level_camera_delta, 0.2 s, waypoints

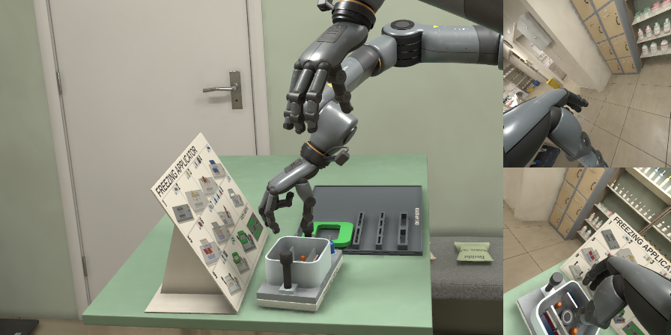R 38 596 1527, 0 100 0, -100 0 -6, 42, tips 17 17 123, 26 76 125, 6 76 124, -13 40 66. L 86 285 1178, 0 100 0, 71 0 70, 96, tips 17 13 122, 29 -106 123, 6 -107 125, -18 -107 121. Camera 748, -2 29 96, 100 7 0

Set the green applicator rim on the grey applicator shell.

R511500555500506500501t499499500i500500500m500500500r500500500 L500500501500500500500
